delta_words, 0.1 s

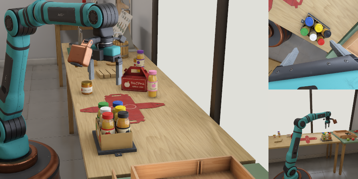R -104 404 1364, 1 100 0, 84 0 -54, 110. Base. Camera 656, 0 31 95, 100 0 0

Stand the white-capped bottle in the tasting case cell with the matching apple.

done
